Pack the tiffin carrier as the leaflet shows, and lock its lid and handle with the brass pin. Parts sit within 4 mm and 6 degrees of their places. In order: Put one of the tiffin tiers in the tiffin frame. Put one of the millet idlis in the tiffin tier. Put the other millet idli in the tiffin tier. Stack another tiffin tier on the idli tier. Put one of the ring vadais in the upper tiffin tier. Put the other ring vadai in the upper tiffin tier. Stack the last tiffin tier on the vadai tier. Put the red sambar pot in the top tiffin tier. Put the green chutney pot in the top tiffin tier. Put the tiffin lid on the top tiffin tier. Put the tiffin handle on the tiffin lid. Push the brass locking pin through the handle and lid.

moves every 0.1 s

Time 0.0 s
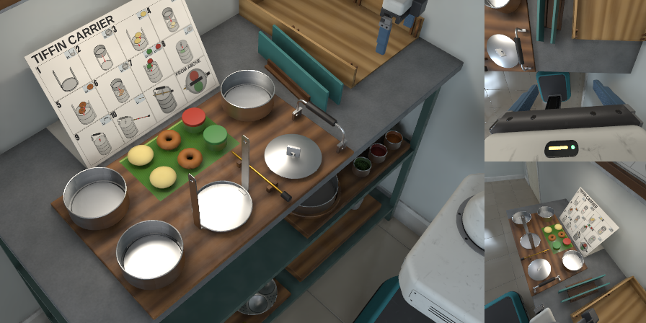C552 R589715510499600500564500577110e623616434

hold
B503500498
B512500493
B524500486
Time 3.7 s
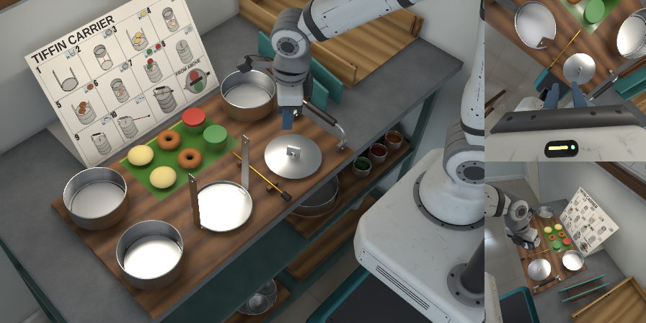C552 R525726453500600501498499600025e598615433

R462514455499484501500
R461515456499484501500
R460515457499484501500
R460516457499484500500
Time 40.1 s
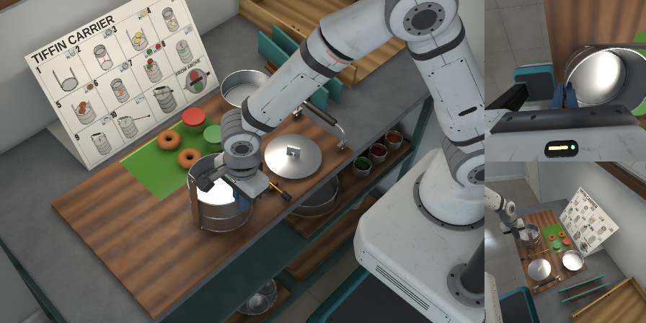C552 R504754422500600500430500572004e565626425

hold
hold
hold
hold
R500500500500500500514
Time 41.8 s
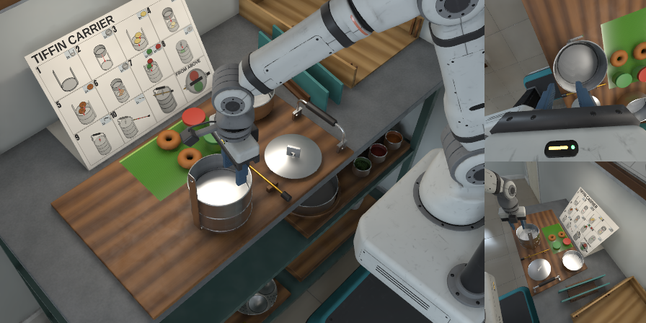C552 R499732428500600500453500588045e576621428

R484491524500520500500
R483495526500520500500
R482499526500520500500
R482502526500520500500
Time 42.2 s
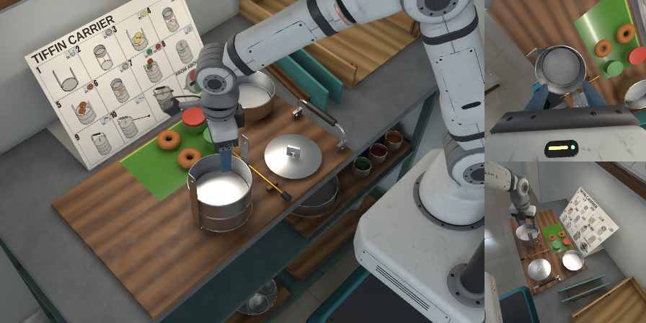C552 R492730438500600499479501598069e572623431

R482504526500520500500
R483506526500520500500
R483508526501520500500
R484511524501520500500
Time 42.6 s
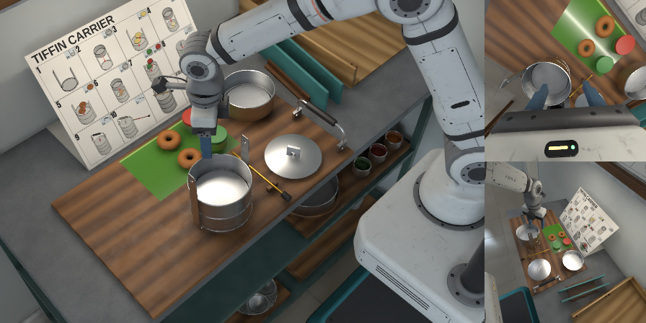C552 R485733449500600499507501600069e565627436

R484514523500520500500
R485517522500520501500
R486520521500520501500
R488523518501519500500
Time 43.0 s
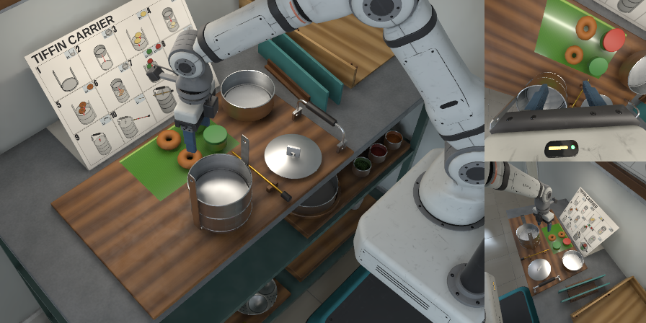C552 R479740457500600499535501594069e557632440

R489525516500520500500
R490526514500520500500
R491526513500520501500
R492526512501518501500
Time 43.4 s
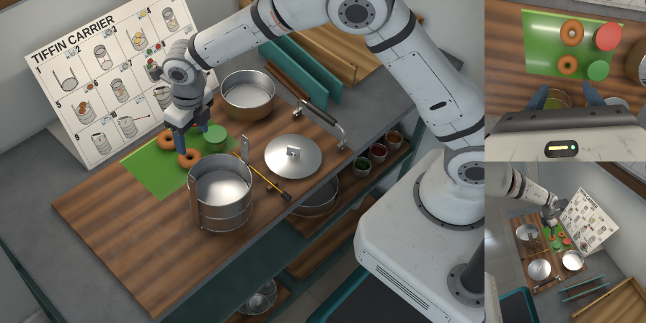C552 R475751463499600499559501581069e550639444

R493525511500517500500
R493522510500513500500
R494519509500509500500
R496514507
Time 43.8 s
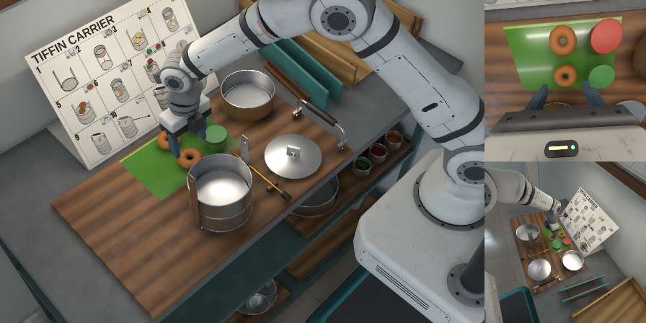C552 R473760467500600499572501570069e544645447

hold
hold
hold
R500500500500501500500
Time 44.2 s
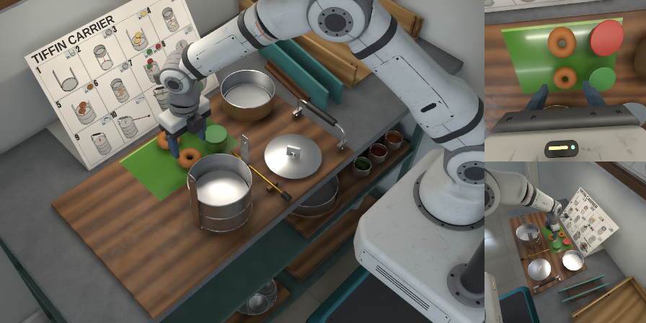C552 R472760467500600499572501570069e543646448

R500500500
hold
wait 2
R500510500
R500521499
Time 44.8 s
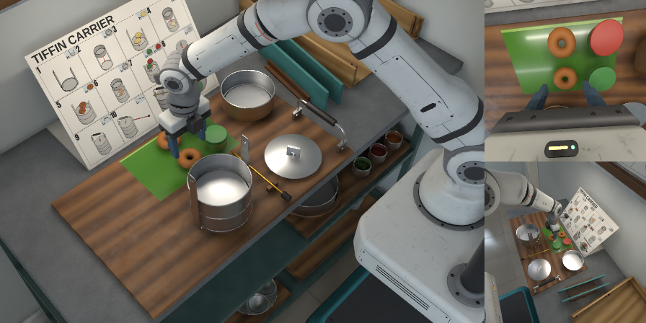C552 R472761467499600499572501569069e543646448

R500527499
R500524499
R501518500
R500512500
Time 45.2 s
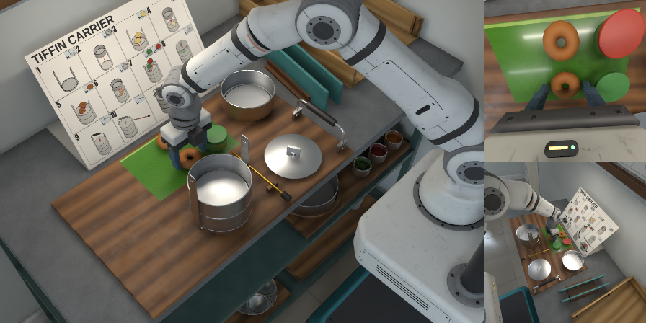C552 R472771467500600499572501569069e539651449

R500506500
R500502500
hold
R500500500500500501483
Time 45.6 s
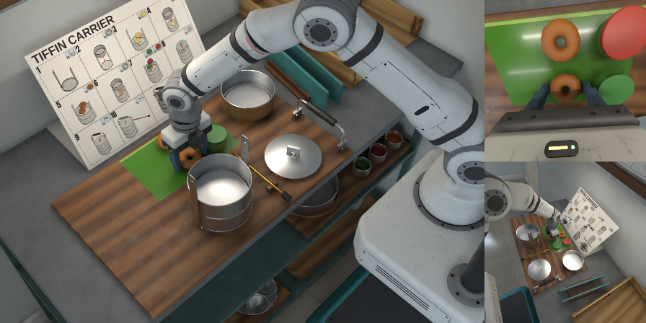C552 R472773467500600499572501569069e538652449

hold
hold
hold
hold
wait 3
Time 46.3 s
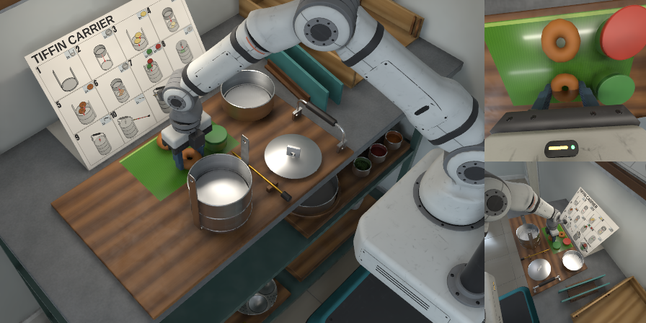C552 R472773467499600499572501569052e539652450

R500490500
R500479500
R500466500
R502459498
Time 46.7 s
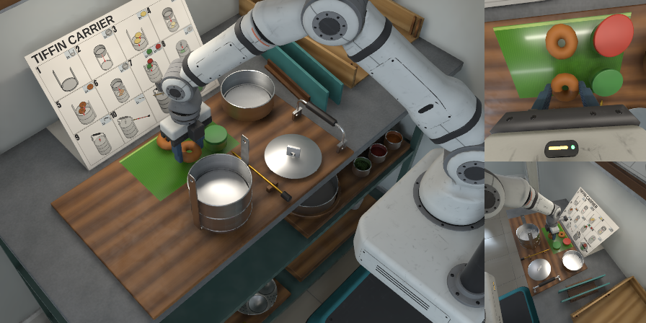C552 R472766467499600499572501569052e542648449

R504452493
R507450487
R510455480
R512464475
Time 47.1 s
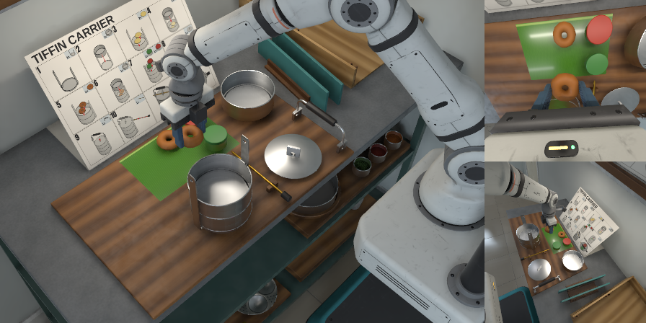C552 R475745461499600499572501569052e551638444

R516476467
R519486462
R520495460
R518500463
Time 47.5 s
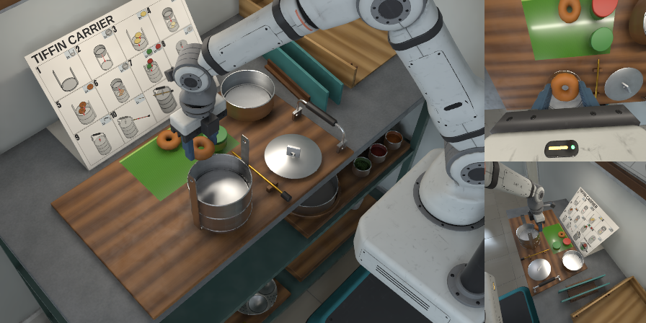C552 R483740447499600500572501569052e559631437

R515502471500500499500
R511502479
R506501489
hold
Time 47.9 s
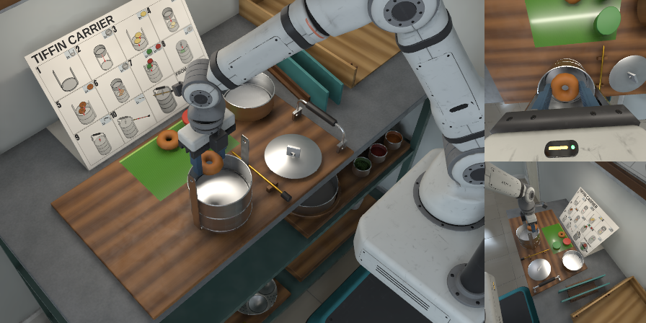C552 R487741439499600500572501569052e562628433

hold
hold
R500509500
R500520500
R500530500
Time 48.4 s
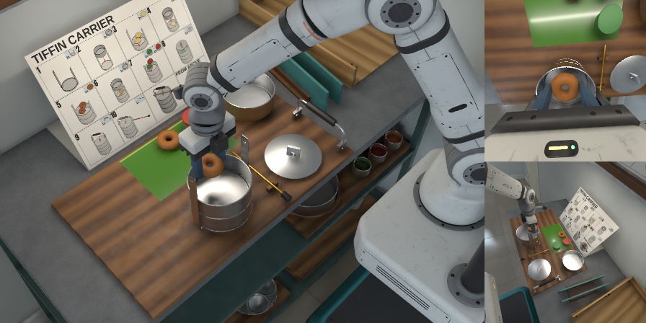C552 R487745439500600500572501569052e560630433

R500532500
R500526500
R500518500
R500510500
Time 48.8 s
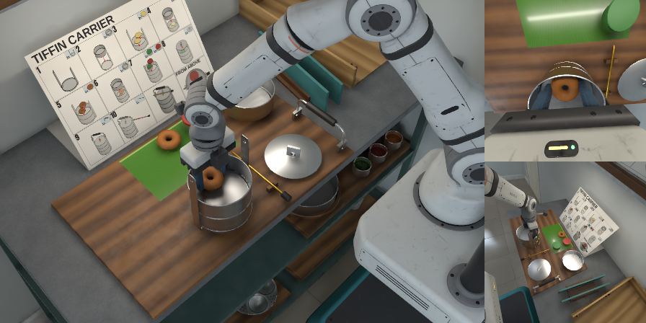C552 R486755439500600500572500569052e554634434

R500505500500499500510
R500502500
hold
hold
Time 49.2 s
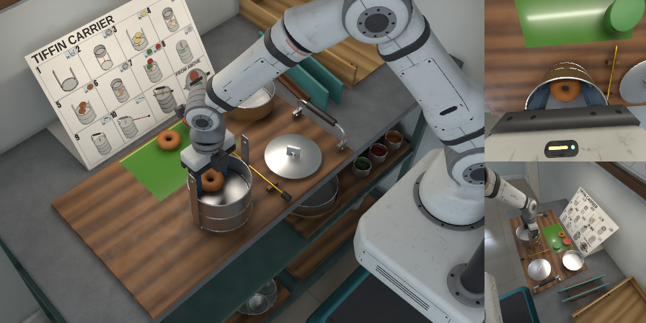C552 R487757439500600500572500570062e553634434

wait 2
R500490500
R500479500
R500469500
R500466500500500500507
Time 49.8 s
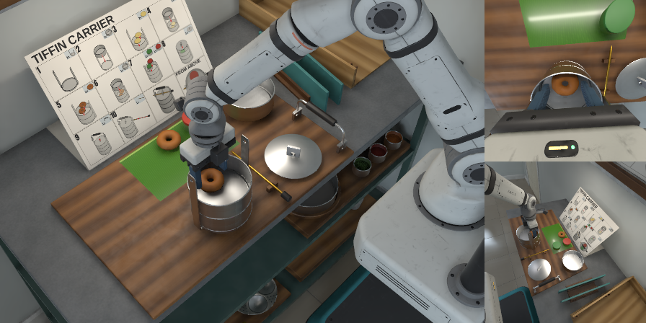C552 R487750439500600500572501570062e557631433

R497469504
R494475510
R487484521
R480489531
